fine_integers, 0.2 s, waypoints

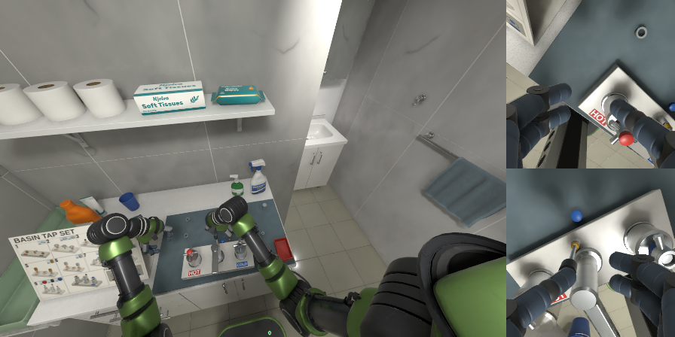R 461 57 1089, 2 2 -100, -39 -92 -3, 30, tips 0 -22 144, 12 25 146, -12 24 146. L 459 286 1113, 0 0 -100, 57 -82 0, 35, tips 0 27 146, 12 -26 147, -12 -26 146. Base. Camera 111 -16 1792, 71 -14 -69, -19 -98 0
46086,5694,108906,-30533,6271,-186,2963,0,-2189,14363,1152,2521,14641,-1151,2448,14613,45900,28574,111267,-29955,-9390,-64,3531,0,2669,14563,1151,-2573,14651,-1152,-2570,14622,0,0,0

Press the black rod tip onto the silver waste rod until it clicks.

46042,5437,109122,-30766,6323,-70,3899,0,-3153,14720,1151,2552,14629,-1151,2460,14607,46084,28633,111242,-29956,-9393,-47,3548,0,2713,14538,1151,-2545,14641,-1152,-2541,14611,4,10,5
